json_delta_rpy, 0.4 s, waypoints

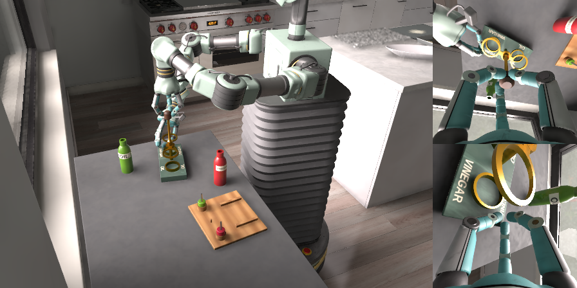R 592 50 42, 43 64 -63, 90 -22 39, 10, tips 0 -13 147, 11 6 147, -12 7 147. L 553 143 229, 0 0 -100, -81 58 0, 17, tips 0 16 142, 11 0 140, -12 -19 143. Base. Camera 623 1353 880, -17 -82 -55, -98 20 0

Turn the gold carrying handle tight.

{"right": {"position": {"x": -0.5, "y": -2.5, "z": -7.6}, "rotation": {"roll": -0.7, "pitch": 0.4, "yaw": -0.2}, "grip": 0.12, "thumb": {"thumb_x": 0.0, "thumb_y": -8.0, "thumb_z": 4.1}, "index": {"index_x": 0.3, "index_y": 0.1, "index_z": 0.1}, "middle": {"middle_x": -2.1, "middle_y": 1.0, "middle_z": 0.0}}, "left": {"position": {"x": -0.9, "y": 5.2, "z": 1.9}, "rotation": {"roll": 0.0, "pitch": 0.1, "yaw": -33.8}, "grip": 0.01, "thumb": {"thumb_x": 0.0, "thumb_y": -21.0, "thumb_z": -13.1}, "index": {"index_x": -25.3, "index_y": -0.1, "index_z": -16.0}, "middle": {"middle_x": 22.3, "middle_y": 37.5, "middle_z": -27.9}}}
